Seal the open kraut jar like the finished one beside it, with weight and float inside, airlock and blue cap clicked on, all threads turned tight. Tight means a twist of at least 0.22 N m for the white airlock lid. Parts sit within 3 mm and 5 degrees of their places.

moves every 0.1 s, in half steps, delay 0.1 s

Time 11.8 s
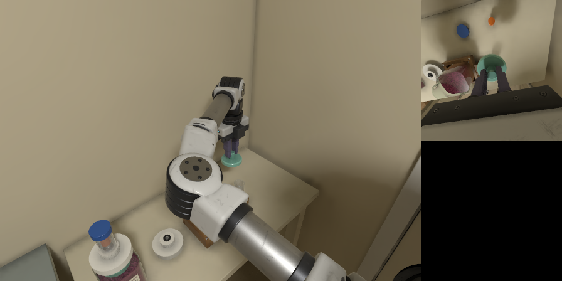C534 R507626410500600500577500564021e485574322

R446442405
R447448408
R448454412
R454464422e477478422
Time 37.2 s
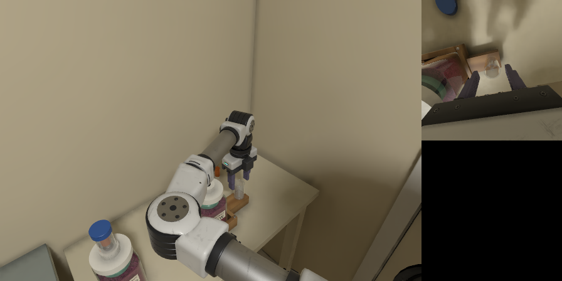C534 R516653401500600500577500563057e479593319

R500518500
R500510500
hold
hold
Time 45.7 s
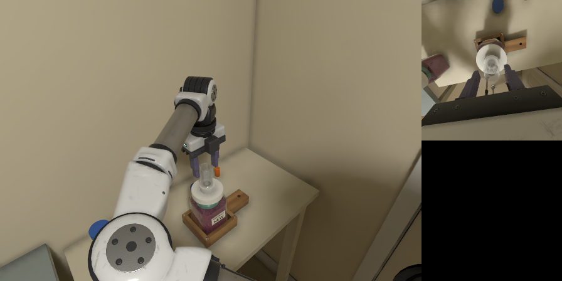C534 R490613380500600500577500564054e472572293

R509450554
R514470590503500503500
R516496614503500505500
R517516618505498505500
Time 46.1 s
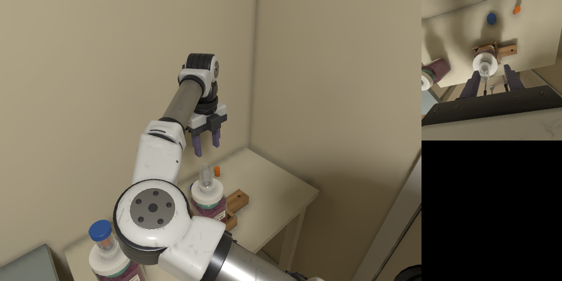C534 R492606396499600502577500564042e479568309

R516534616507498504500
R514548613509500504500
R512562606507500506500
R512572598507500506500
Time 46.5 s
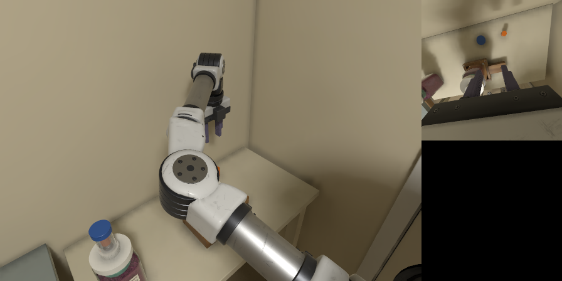C534 R495615419496600505577500564042e489573327

R510586587507500506500
R507596576509498506500
R505602561
R504604547505500503500
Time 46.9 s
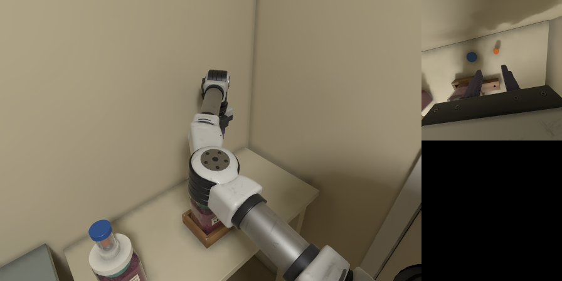C534 R497634434493599509576500565042e498583339

R503594530505500503500
R500578516505500503500
R498556506
R499538502
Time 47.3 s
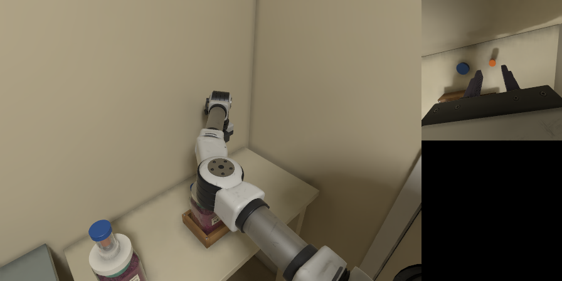C534 R498650439491599511576499564042e499591342

R499522502
R499512502
R500504500
hold
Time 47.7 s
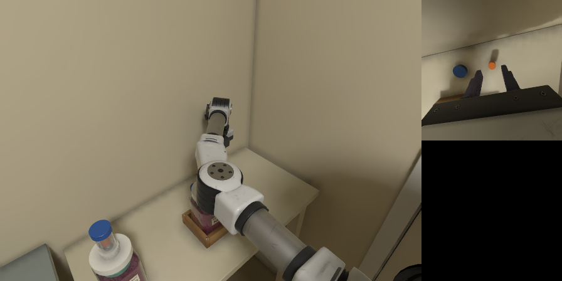C534 R498653439491599512577499564042e499592342

hold
hold
hold
Re503482503
R502500501e508462502
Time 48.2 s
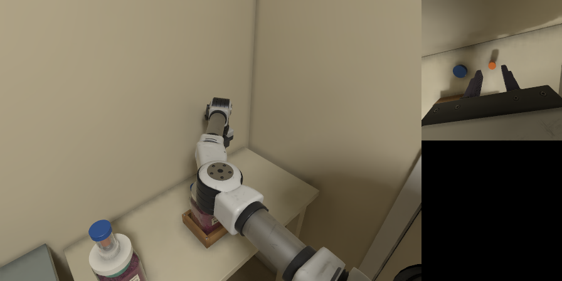C534 R498653439491599511577499564042e499591342

Re512450503
Re515450504
R499498502e519454505
Re523456506
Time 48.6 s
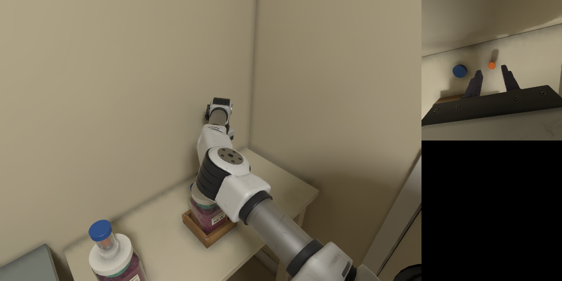C534 R498653439491599511577499564042e502581343

Re525458507
R500498500e527460507
Re529464508
R502498501502500501500e527466509
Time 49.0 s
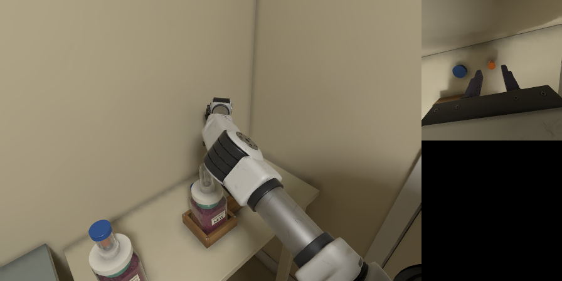C534 R498653439491599511576499564042e507573344

Re529468508
R499498502e530474510
R499498502e521486507
hold
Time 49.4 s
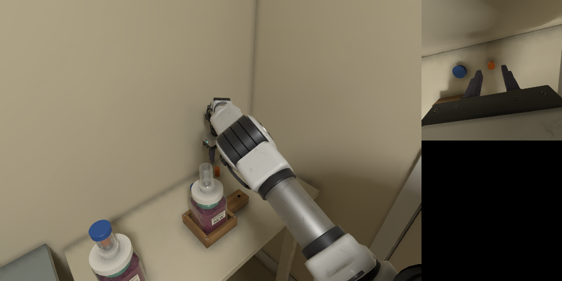C534 R498653439491599512576499564042e513568346

hold
hold
R499514496
R500528494e484516498
R498548493498500501500e476536498
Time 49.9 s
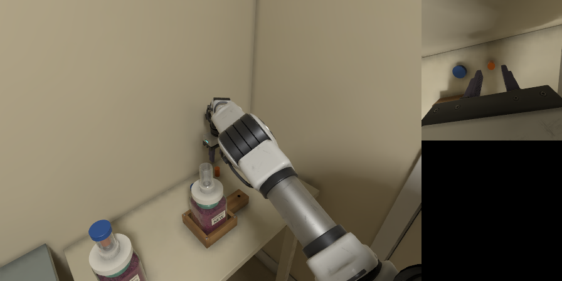C534 R498655438491599512576499565042e512569345

R500558494e474544497
R499552496e482536499
R500536500e488528499
R499518502e492520500
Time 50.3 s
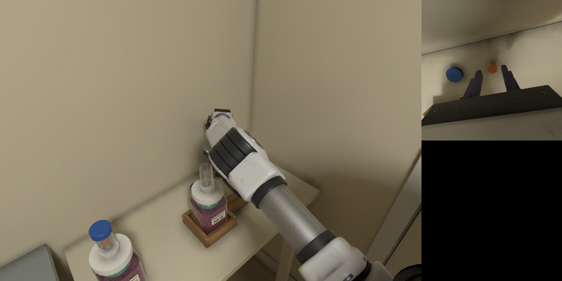C534 R498665437491599511577500564042e508577345

R500510500e493512496
R500504500
hold
R500500500
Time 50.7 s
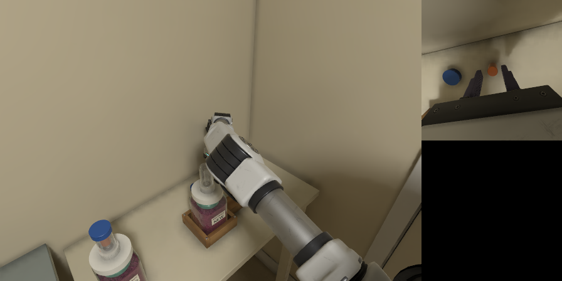C534 R498667437490599511576500564042e507579345

R500500500500500500460
R500500500500500500460
R500500500500500500460
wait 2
R500500500500500500468
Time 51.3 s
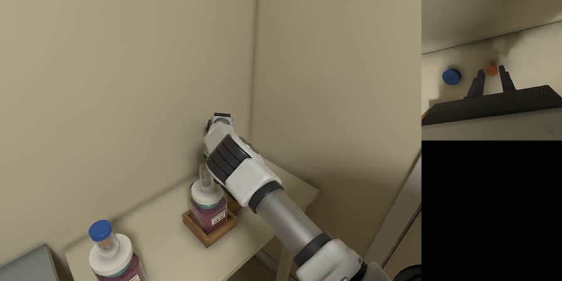C534 R498667437490599511577500564021e507579345

hold
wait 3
R500484500e493498494
R501466498e487492488
R500444494e480484480
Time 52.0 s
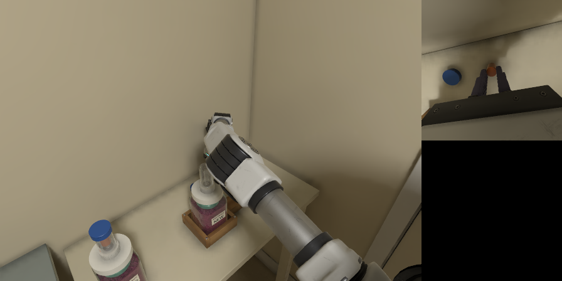C534 R498665438490599511577500564021e505578344

R499428487e475478475
R498408477e472462466
R496392466e470450457
R496384453e464450447
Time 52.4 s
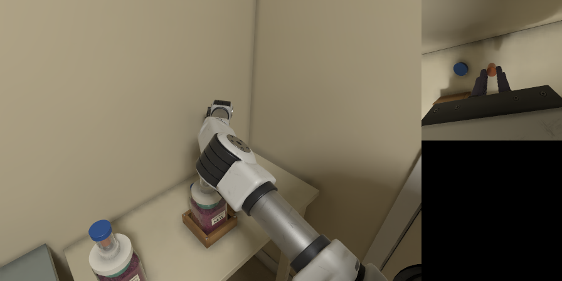C534 R497649434490599511576500564021e500570337

R494386445e456464439
R492390434e447482435
R490396425e443498434
R489402416e446502430
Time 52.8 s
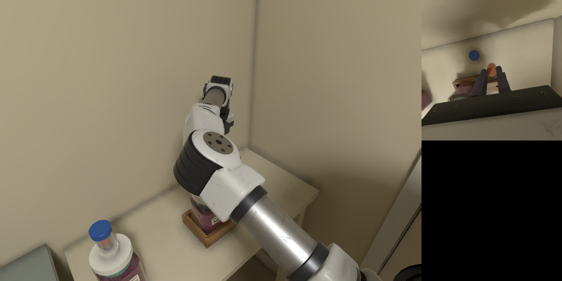C534 R496625423490599512576500564021e489565324

R488406410498500499500e454498432
R488414404e459490425
R489422398e467478421
R488436396
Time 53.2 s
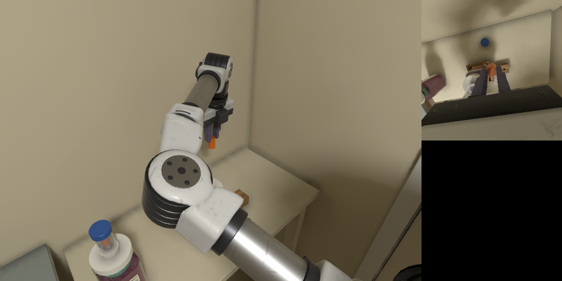C534 R493603401490599513576500565021e481563308

R488450396
R489478406
R491504423
R494522453
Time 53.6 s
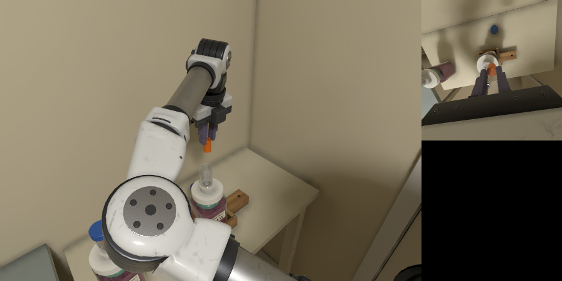C534 R491597384490599513576500565021e476560290

R497528479
R500524494
R501514498
hold
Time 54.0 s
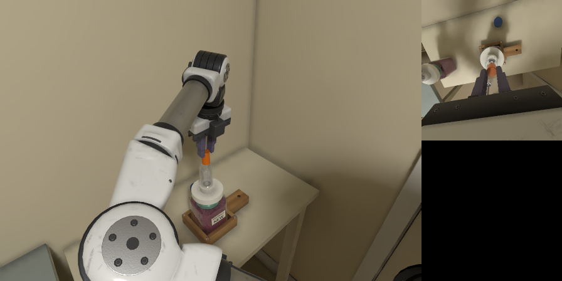C534 R491601379490599512576500565021e474562287

hold
hold
R498514499
R496528499
R496538499498500499500
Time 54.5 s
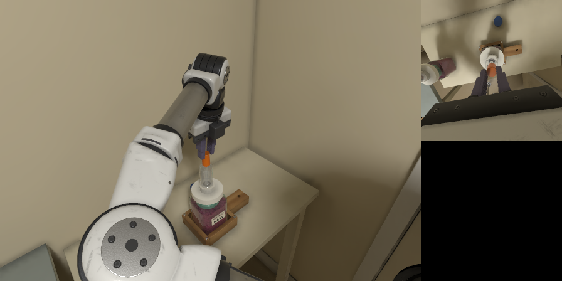C534 R490603379490599512576500565021e474563287

R498538501
R499532502
R500522500
R501512498
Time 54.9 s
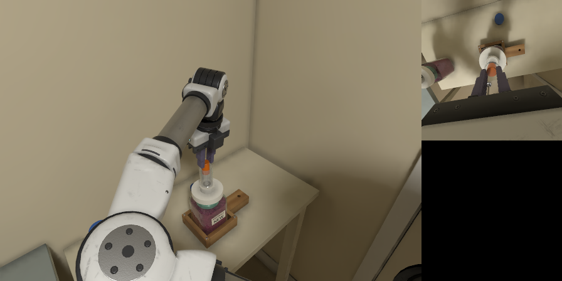C534 R490611379491599511576500565021e473566287

R500506500
hold
hold
hold
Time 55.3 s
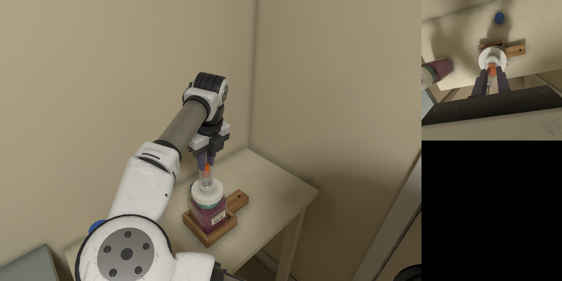C534 R490611379491599511576500565021e472567287

R500500500499500502513
hold
hold
hold
hold
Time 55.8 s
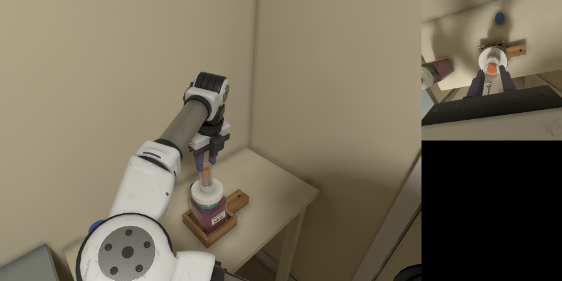C534 R490611379490599511576501565034e473566287

hold
R500486500
R498474506501500498500
R491468527
R485476550500500500532
R476496576500500500500
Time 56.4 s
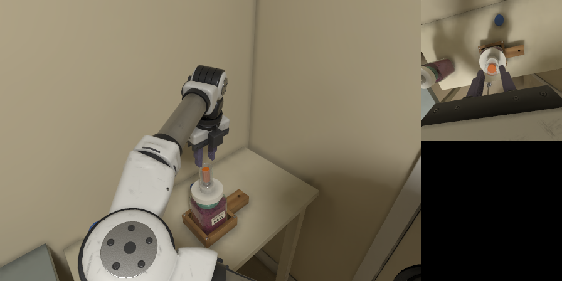C534 R489607383491599511576500565034e474565292

R470518591501498498500
R467544595499492498500
R471562589497484497500
R475576582497478495500
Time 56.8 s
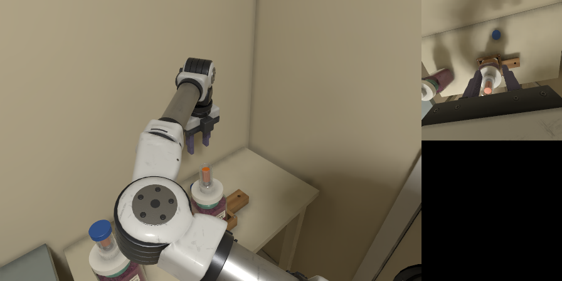C534 R483612401492599509574500567060e479570309

R477586573495474495500
R478598560495474495500
R483604549496472493500
R488606538496474493500
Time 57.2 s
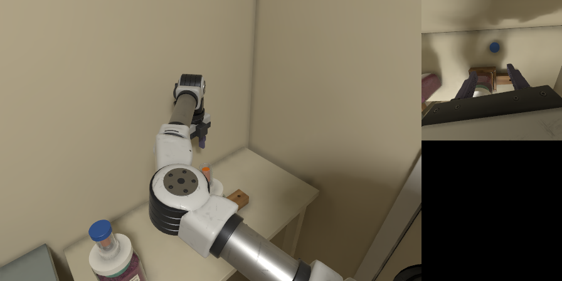C534 R478633416496600503559500581066e484580324

R491602527496476493500
R495592517497482495500
R497574510499486496500
R499554504
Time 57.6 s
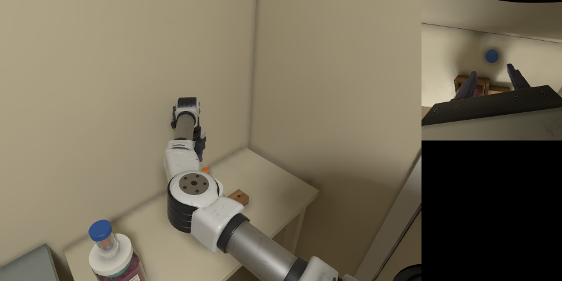C534 R477650420500600500548500588066e487591330

R498536501500496500500
R500520500
R500510500
R500504500
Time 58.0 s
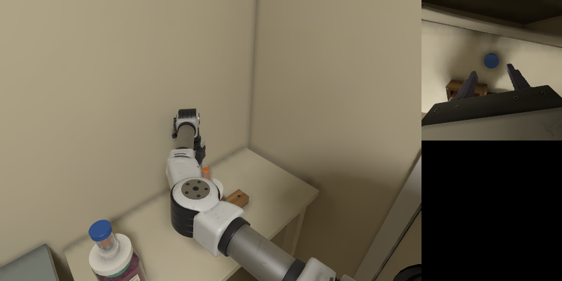C534 R477657420500600500546500589066e487593330

hold
hold
Re501490502
Re505468503
R500498500e509454504
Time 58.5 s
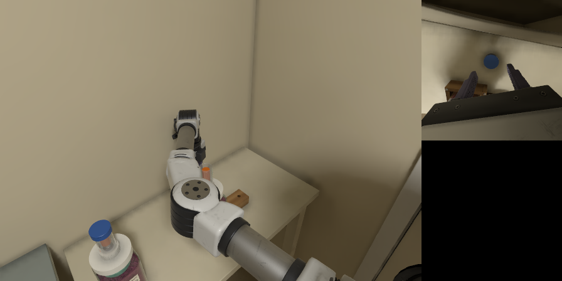C534 R477657420500600500546500589066e487591330

Re513450505
R502498501e516452508
Re520454511
R499498502e522460512
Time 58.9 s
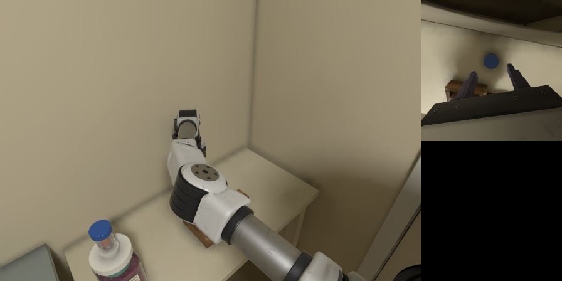C534 R477657420500600500546500589066e491581332

Re524462510
Re528462513
R502498501e529462514
Re531466514
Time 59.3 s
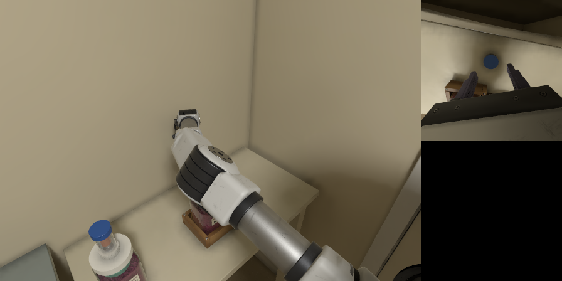C534 R477657420500600500546500589066e496573335

Re528474513
R499500502502500501500
hold
hold
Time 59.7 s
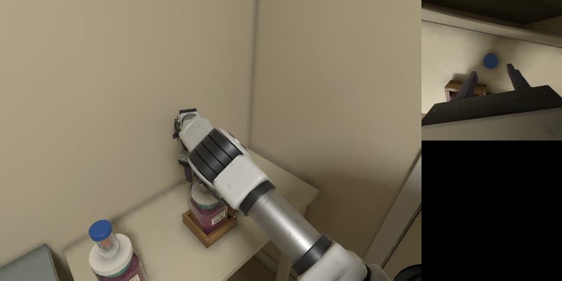C534 R477657420500600500546500589066e499570336

hold
R501510498
R499522496
R499538496498500499500e488526499
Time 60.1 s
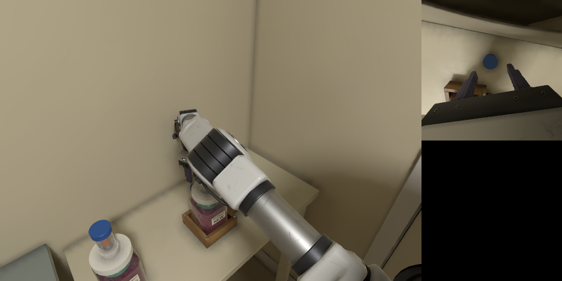C534 R477659420500600500546500589066e499570336

R499548496e482538499
R499554498e482542497
R499550498e484540500
R500540500e488534499
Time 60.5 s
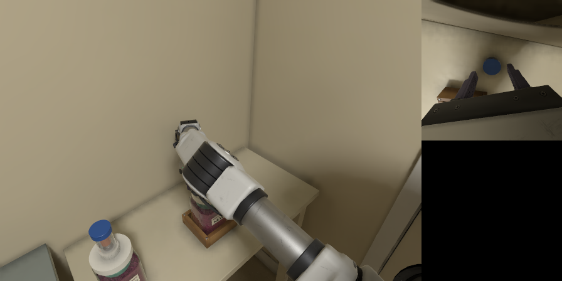C534 R477669419500600499546500589066e495578336

R500528500e492524500
R498516499e493516496
R500508500e493512496
R500504500
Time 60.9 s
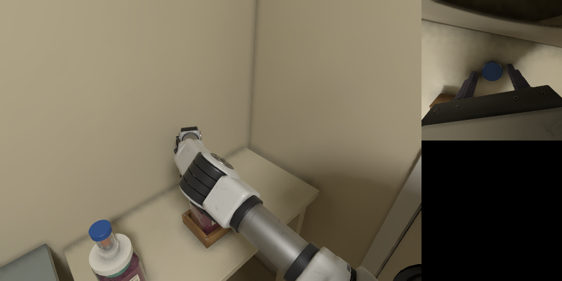C534 R477673419500600500546500589066e494583336

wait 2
R500500500500500500460
R500500500500500500460
R500500500500500500460
R500500500500500500460
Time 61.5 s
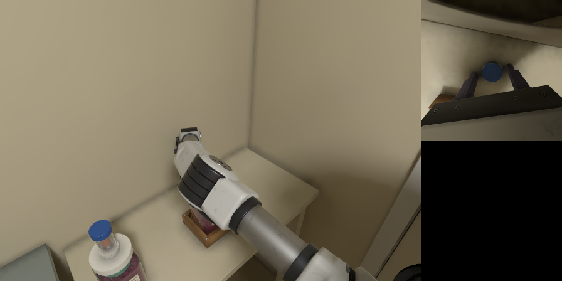C534 R477673419500600500546500589050e494583336

R500500500500500500460
R500500500500500500490
R500500500500500500490
R500500500500500500490
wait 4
R501486498e495496495
R501470498500502500500e489494487
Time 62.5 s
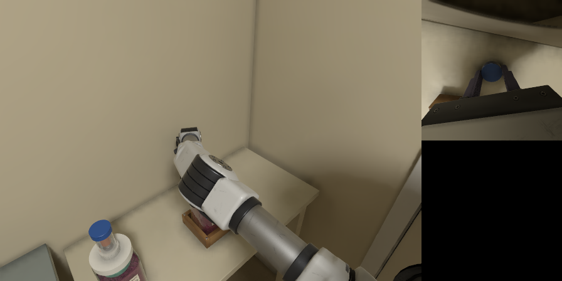C534 R477672419500600500546500589043e493583335

R501448498500504500500e484492481
R501432496500506500500e487478478
R502410492500510500500
R505394489500512500500
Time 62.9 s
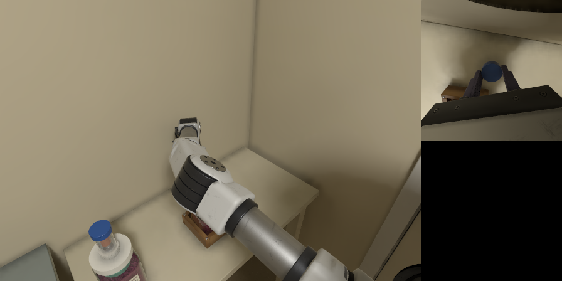C534 R477659418500600500550500587043e491578331

R508384486500514500500
R508384477500516500500e492448467
R510386470498518499500e485462461
R511388464498518499500e480472458
